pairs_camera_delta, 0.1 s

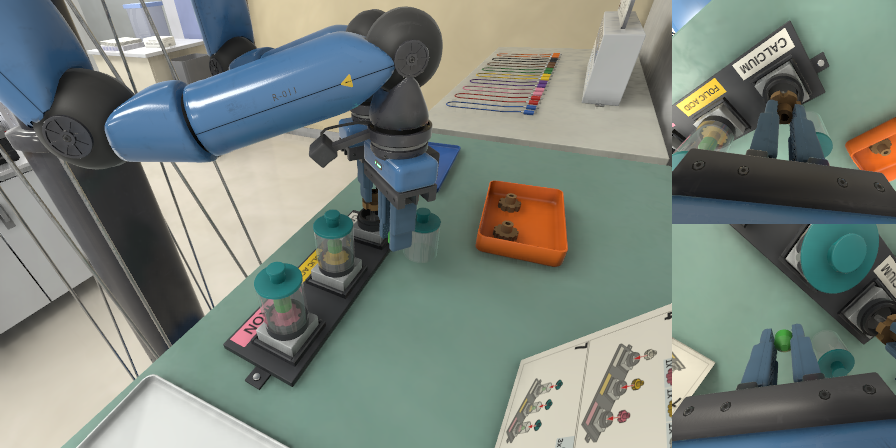R 79 13 477, 7 81 58, -33 -53 78, 20. L 63 -56 596, 7 81 58, 95 -22 20, 17. Base. Camera 403, -7 -81 -58

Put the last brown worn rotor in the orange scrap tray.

R: position x=+0 y=+0 z=+0 grip=-20 | L: position x=+30 y=-14 z=-6 rotation rx=+0.1 ry=-0.1 rz=+0.1 grip=-17 | base forward=+0 left=+0 turn_left=+0.0
